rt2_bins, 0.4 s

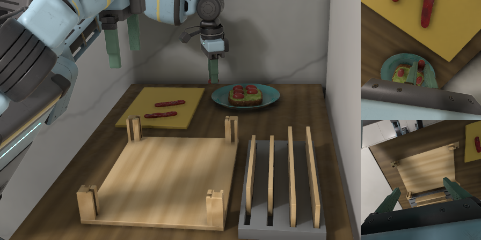R 430 45 293, 0 0 -100, 0 100 0, 110. L 511 544 73, 0 -1 -100, -37 93 -1, 17. Base. Camera 765 -873 557, -23 89 -39, 97 22 -6

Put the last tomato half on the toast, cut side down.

0 128 128 128 128 128 128 0 195 115 126 128 128 93 218 128 128 128
